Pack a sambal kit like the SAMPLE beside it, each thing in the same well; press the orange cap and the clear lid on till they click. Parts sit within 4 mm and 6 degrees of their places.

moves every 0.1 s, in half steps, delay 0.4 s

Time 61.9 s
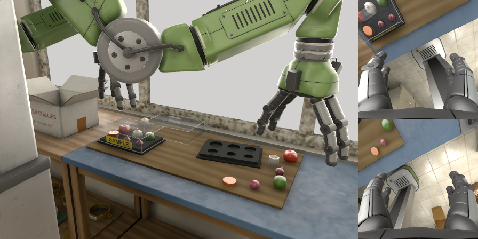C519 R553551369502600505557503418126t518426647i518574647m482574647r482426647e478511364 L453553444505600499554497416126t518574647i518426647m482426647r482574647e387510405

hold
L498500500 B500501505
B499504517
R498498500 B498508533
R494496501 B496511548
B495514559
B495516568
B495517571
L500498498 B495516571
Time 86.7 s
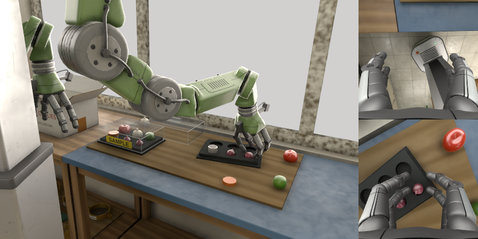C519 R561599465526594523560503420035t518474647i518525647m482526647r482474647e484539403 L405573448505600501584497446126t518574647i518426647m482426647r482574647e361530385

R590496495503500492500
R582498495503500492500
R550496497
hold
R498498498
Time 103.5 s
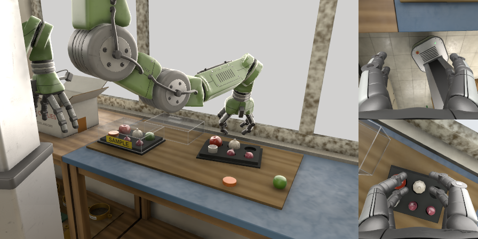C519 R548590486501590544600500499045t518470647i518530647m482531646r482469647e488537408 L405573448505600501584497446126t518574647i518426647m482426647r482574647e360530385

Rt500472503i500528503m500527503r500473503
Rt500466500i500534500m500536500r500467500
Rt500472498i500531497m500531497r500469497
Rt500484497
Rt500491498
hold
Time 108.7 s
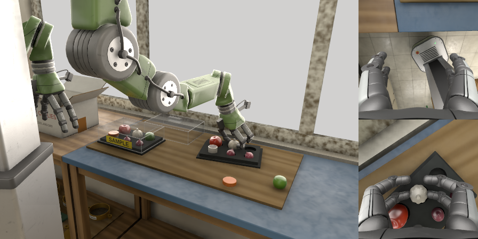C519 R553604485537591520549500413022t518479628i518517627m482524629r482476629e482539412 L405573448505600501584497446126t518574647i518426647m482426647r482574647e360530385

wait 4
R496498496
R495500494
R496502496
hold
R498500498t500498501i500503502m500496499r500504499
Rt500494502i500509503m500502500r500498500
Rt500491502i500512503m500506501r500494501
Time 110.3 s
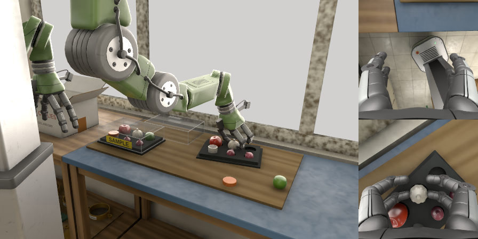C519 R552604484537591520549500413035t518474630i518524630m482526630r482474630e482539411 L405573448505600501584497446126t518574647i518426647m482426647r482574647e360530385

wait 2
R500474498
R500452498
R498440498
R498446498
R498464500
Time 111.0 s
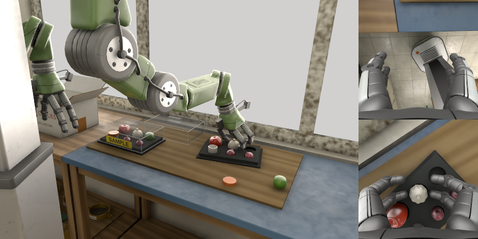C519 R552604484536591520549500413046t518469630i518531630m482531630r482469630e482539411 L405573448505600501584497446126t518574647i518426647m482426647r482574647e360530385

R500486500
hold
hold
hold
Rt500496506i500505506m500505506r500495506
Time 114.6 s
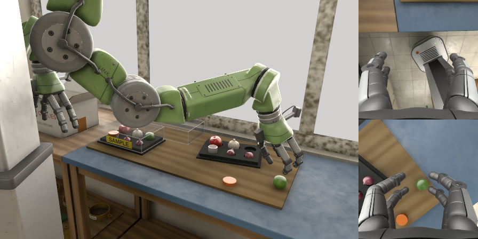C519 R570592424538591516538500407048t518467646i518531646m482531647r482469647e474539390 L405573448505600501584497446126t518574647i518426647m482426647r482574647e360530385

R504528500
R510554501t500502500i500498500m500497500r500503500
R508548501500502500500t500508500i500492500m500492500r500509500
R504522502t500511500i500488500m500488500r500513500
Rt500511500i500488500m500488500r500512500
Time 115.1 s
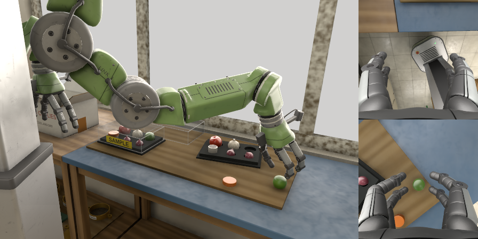C519 R571593423538591515537500407048t518468646i518532646m482532647r482468647e473540390 L405573448505600501584497446126t518574647i518426647m482426647r482574647e360530385

Rt500504500i500495500m500499500r500502500
Rt500504500i500495500m500501499r500500499
Rt500501500i500498499m500494498r500507498
Rt500505499i500492498m500488497r500513497
Rt500508497i500488495m500482495r500518494
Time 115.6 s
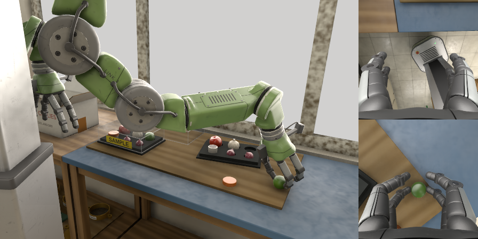C519 R573602424538591515537500407027t518478646i518522647m482524647r482476648e475541391 L405573448505600501584497446126t518574647i518426647m482426647r482574647e360530385

Rt500509496i500486495m500480494r500520493
Ri500491496
R498496502
R497470512i500499500m500481494
R495440529
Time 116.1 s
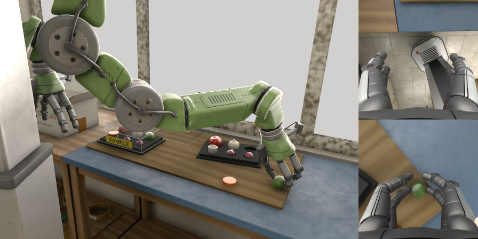C519 R573602424538591515537500407012t518485645i518513644m482524647r482478647e475541391 L405573448505600501584497446126t518574647i518426647m482426647r482574647e360530385

R490438557500494500500
R485458582500486500500
R484480596500484500500
R485492604502484500500
R483498604502486500500
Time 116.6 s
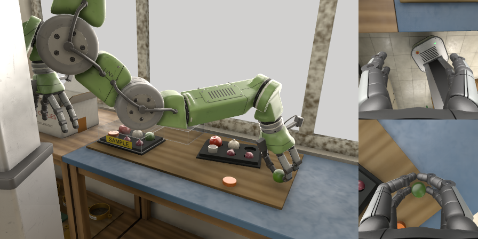C519 R572596427539591515536500407000t518490642i518505641m482523647r482478647e475540391 L405573448505600501584497446126t518574647i518426647m482426647r482574647e360530385

R483498604500486500500
R483498602500484500500
R483500602502484500500
R483516590502486502500
R488530574502488500500
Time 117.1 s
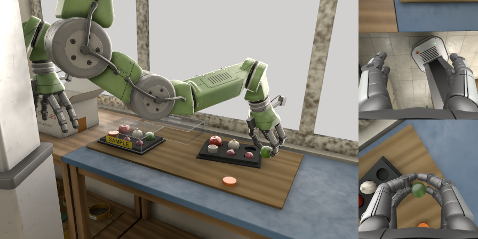C519 R568591452537591520548500412000t518490642i518505642m482523647r482478647e481537398 L405573448505600501584497446126t518574647i518426647m482426647r482574647e360530385

R492524543
R496508515
hold
R498498496
hold
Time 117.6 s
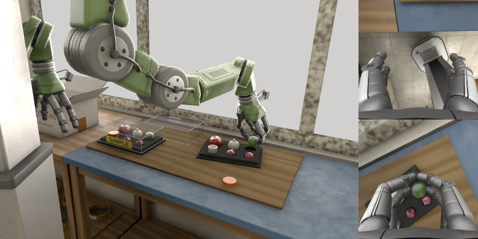C519 R565594477534591524559499419000t518490642i518505642m482523647r482478647e487535409 L405573448505600501584497446126t518574647i518426647m482426647r482574647e360530385

hold
R498502500
R498508500
R498514498
R498518498
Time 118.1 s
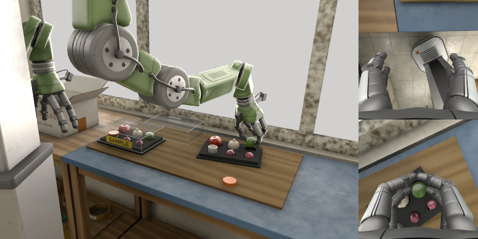C519 R564595479534591525559500420000t518490642i518505642m482523647r482478647e488535410 L405573448505600501584497446126t518574647i518426647m482426647r482574647e360530385

R498514498t500497501i500503501m500485495r500516495
R498506498t500489503i500513504m500495498r500505498
R498502498t500483504i500522505m500504500r500495500
Rt500484503i500522504m500507500r500492500
Rm500507500r500492500
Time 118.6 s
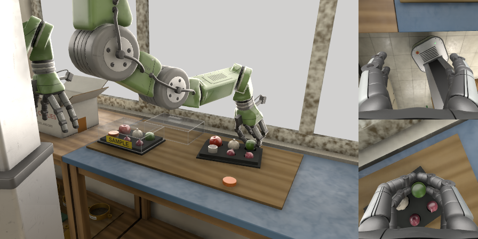C519 R564599480534591524559500420000t518490642i518505642m482523647r482478647e488536411 L405573448505600501584497446126t518574647i518426647m482426647r482574647e360530385

Rm500504500r500495499
Rr500499499
Ri500501500
Rt500501500i500499500m500499500r500501500
R492476485498498502500i500498500m500498500r500501500
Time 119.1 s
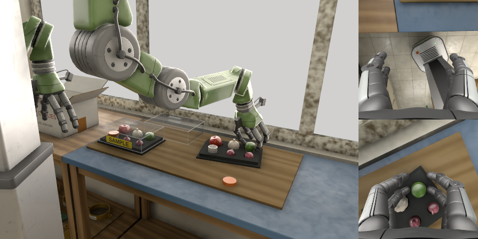C519 R564600480534591525559500420039t518472646i518527647m482529647r482471647e488536411 L405573448505600501584497446126t518574647i518426647m482426647r482574647e360530385

R483450468496496504500t500509498i500486497m500486497r500513498
R468448443493492509500t500502500i500497500m500497500r500502500
R455470420487490513500t500506499i500491498m500491498r500508499
R448488407484488518500t500498501i500504501m500504501r500497501
R448496405482486518500i500504501
R448498405482486518500t500497501
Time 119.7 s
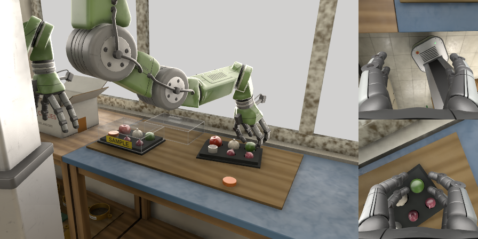C519 R563595477532592524561500420037t518473646i518526646m482527646r482473646e486536409 L405573448505600501584497446126t518574647i518426647m482426647r482574647e360530385

R448500405484486518500
R448500403484486518500
R448500405482486518500
R450510411484488516500
R455528418485488514500
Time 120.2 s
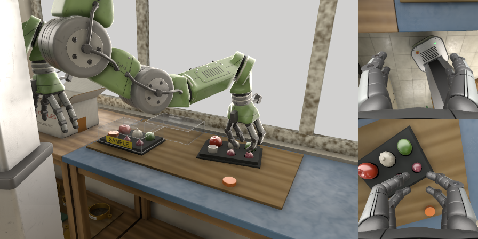C519 R550592454517597514569498428035t518475647i518525647m482525646r482475646e478534398 L405573448505600501584497446126t518574647i518426647m482426647r482574647e361530385

R470528445489492511500
R485514475
hold
hold
hold
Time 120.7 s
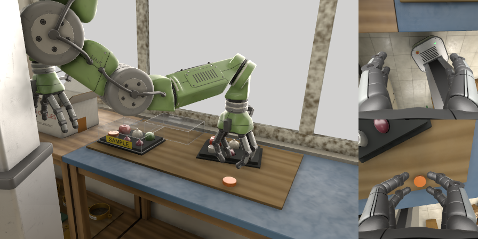C519 R537594430503600503577500437036t518474647i518526647m482526646r482474646e468533390 L405573448505600501584497446126t518574647i518426647m482426647r482574647e361530385

hold
R500534498
R500566500t500503500i500497500m500498500r500502500
R500556500t500509500i500491500m500492500r500508500
R500526500t500506500i500494500m500494500r500505500
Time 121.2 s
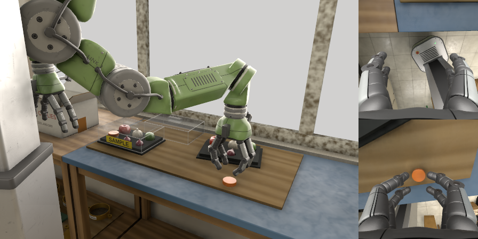C519 R535596427500600500578500438036t518474647i518526647m482526646r482474646e468533389 L405573448505600501584497446126t518574647i518426647m482426647r482574647e360530385

R498508498t500505498i500492498m500492498r500508498
Rt500502500i500498500m500499500r500501500
Ri500495500m500501500
Rt500506499i500492498m500492498r500508498
R500494500t500511495i500484493m500483494r500517494
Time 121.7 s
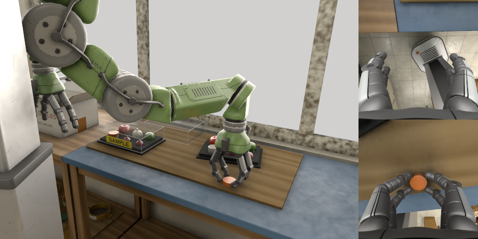C519 R535606427500600500578500438023t518481647i518520647m482521646r482479646e468536390 L405573448505600501584497446126t518574647i518426647m482426647r482574647e360530385

R497466510t500511495m500483494
R495436525
R489430549t500509496i500486494m500485494r500517493
R485444570t499511496i500483493m500483493r500519492
R481470588t499509496i500486494m500485494r500517493
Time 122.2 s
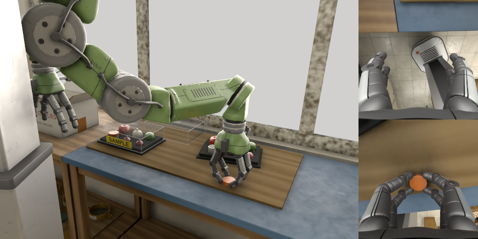C519 R535606427500600500578500438017t519483646i518516646m482517646r482482646e468537390 L405573448505600501584497446126t518574647i518426647m482426647r482574647e360530385

R480488599t499508497i500487495m500486495r500515494
R481496603t500509496i500486494m500485494r500516493
R481500603t500511496i500483493m500483493r500519492
R480506597t499512495i500481492m500480492r500521491
R481512584t499513494i500480491m500479491r500522490e522502552 Le500498500
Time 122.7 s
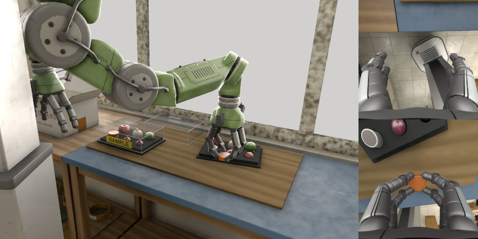C519 R532593442500600500578500438014t519485645i518515645m482517645r482483645e472531394 L405573448505600501584497446126t518574647i518426647m482426647r482574647e360530385

R487508552
R496502519
Rt499510496i500484493m500483493r500518492
Rt499507498i500487496m500486495r500515495
R498498496i500487495
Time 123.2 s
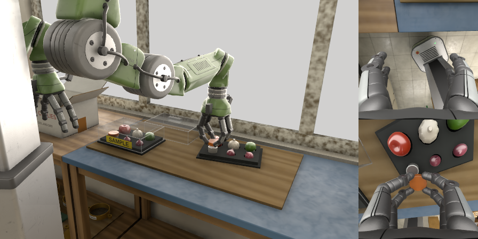C519 R527594468500600499578500438014t519485645i518515645m482516645r482483645e480529408 L405573448505600501584497446126t518574647i518426647m482426647r482574647e360529385

hold
R498502498506500495500t499508497r500516494
R498508496515500488500
R497510494522500482500
R495508494524500481500t499509496i500486494m500485494r500517493
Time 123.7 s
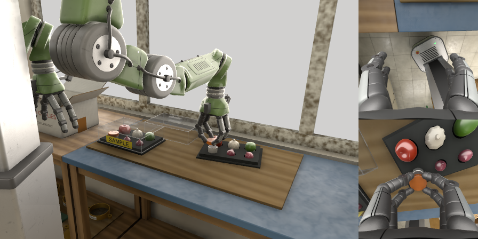C519 R527594471500600500578500438015t519485646i518515646m482517645r482482646e480530409 L405573448505600501584497446126t518574647i518426647m482426647r482574647e360529385

R495510494520500484500t499508497i501487495m501486495r501516494
R498512496515500488500
R500510500507500493500
R504506504500500498500
R507504507493500507500
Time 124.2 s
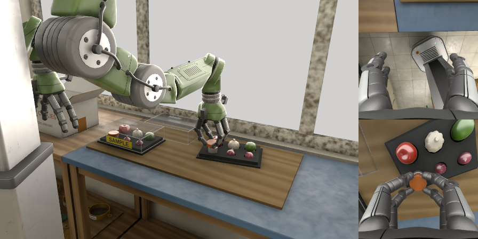C519 R526596471510599513578500438015t519485646i518515646m482517645r482482646e474534401 L405573448505600501584497446126t518574647i518426647m482426647r482574647e360529385

R505504508482500516500
R505506506474500521500
R502504504474500519500t500509497i501486495m501484494r501517493
R502504500481500514500t500504498i500493497m500492497r500509497
Rt499500500i500499500m500500501r500500501
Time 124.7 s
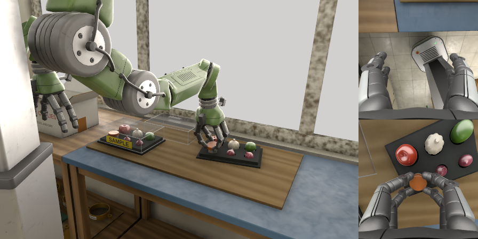C519 R527599471514597518578500438015t519485646i518515646m482517646r482482646e472536399 L405573448505600501584497446126t518574647i518426647m482426647r482574647e360529385

R498500496498500502500t500499500i500501500m500501500r500499500
Rt500498500i500501500m500502500r500499500
Rt500498500i500502500r500498500
Rt500497500i500502500m500502500r500497500
Rt499491500i500509500m500508500r500492500
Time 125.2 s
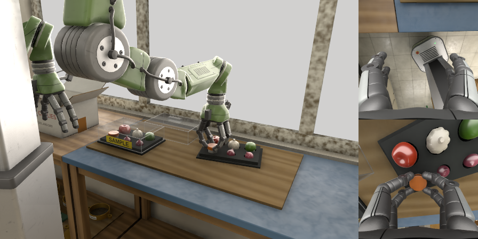C519 R528600472500600500578500438016t519484645i518516646m482517646r482482646e481531411 L405573448505600501584497446126t518574647i518426647m482426647r482574647e360529385

Rt499490501i500510500m500510501r500492500
Rt500493500i500507500m500506500r500496500
Rt500498500m500502500
hold
hold
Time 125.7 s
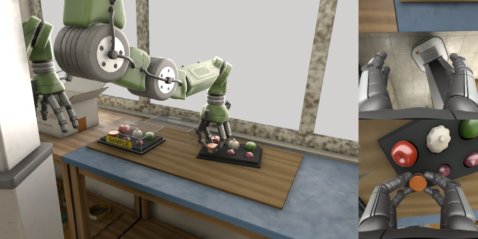C519 R528600472500600500578500438025t519479646i518520646m482521646r482478646e481531411 L405573448505600501584497446126t518574647i518426647m482426647r482574647e360529385

R498484500t500503500i500496500m500496500r500504500
R498472500
R498476500t500503500i500496500m500496500r500504500
Rt500503500i500496500m500496500r500504500
Rt500503500i500496500m500496500r500504500
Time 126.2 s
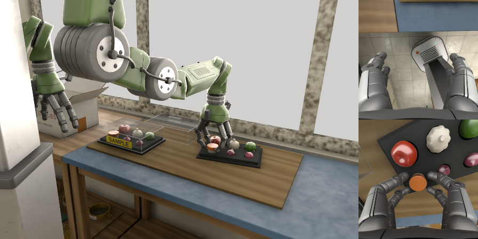C519 R527600472500600500578500438038t518473646i518527646m482527646r482473646e481531411 L405573448505600501584497446126t518574647i518426647m482426647r482574647e360529385

Rt500503500i500496500m500496500r500504500
Rt500503500i500496500m500496500r500504500
Rt500503500i500496500m500496500r500504500
Rt500503501i500496501m500496501r500504501
Rt500503500i500496500m500496500r500504500
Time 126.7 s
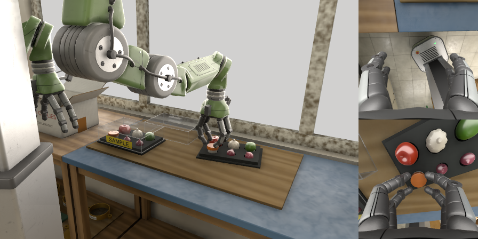C519 R527596472500600500578500438027t518478646i518521646m482521646r482480646e481530411 L405573448505600501584497446126t518574647i518426647m482426647r482574647e360529385

Rt500504500i500496500m500496500r500505500
Rt500504500i500495500m500495500r500506500
Rt500504501i500495500m500495500r500505500
Rt500504501i500495500m500495500r500505500
Rt500505500i500495500m500495500r500506500
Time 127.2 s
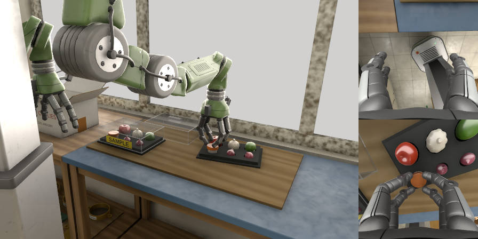C519 R527596472500600500578500438017t518483646i518515647m482515647r482485647e481530411 L405573448505600501584497446126t518574647i518426647m482426647r482574647e360529385

Rt500506500i500495500m500495500r500505500
Rt500506500i500495500m500495500r500504500
Rt500505500
R498504498t500504498i500493497m500493497r500508497
R498510498t500507496i500490495m500489495r500511495
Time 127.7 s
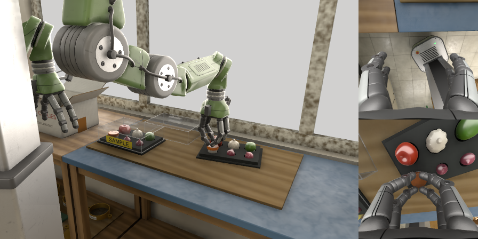C519 R527597472500600500578500438003t518489647i518508647m482508647r482493647e481530411 L405573448505600501584497446126t518574647i518426647m482426647r482574647e360529385

R498512498t500504498i500493497m500492497r500508497
R498516496t500513493i500480490m500479489r500520489
Rt500523487i500468480m500467479r500533479
Rt500527483i500462473m500461472r500539472
Ri500463473
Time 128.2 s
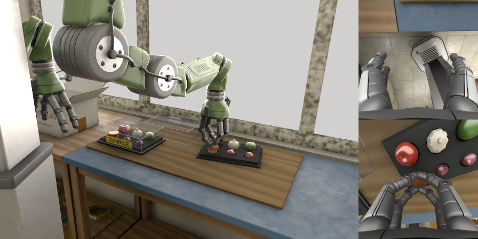C519 R527597472500600500578500438000t518494646i518505646m482506647r482495647e481530411 L405573448505600501584497446126t518574647i518426647m482426647r482574647e360529385

hold
hold
hold
hold
R500520496
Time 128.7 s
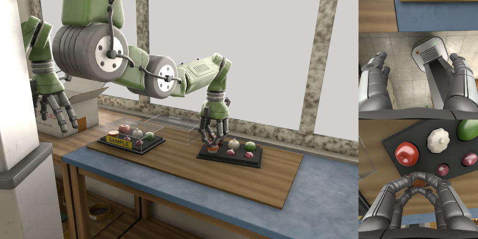C519 R527598472500600500578500438000t518495646i518504646m482505646r482496646e481530411 L404573448505600501584497446126t518574647i518426647m482426647r482574647e360529385

R498528496
R497536494m500463473
R497542494r500537473
R497550492
R497556492
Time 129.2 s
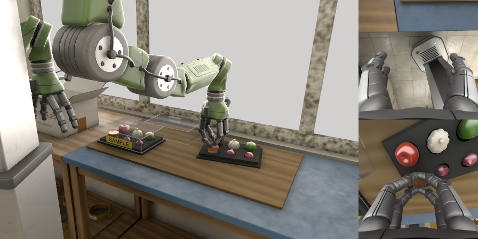C519 R527598472500600501578500438000t518495646i518504646m482505646r482496646e481530411 L404573448505600501584497446126t518574647i518426647m482426647r482574647e360529385

R497558492
R497554492m500463474
R497536494
R500516496
R500512496
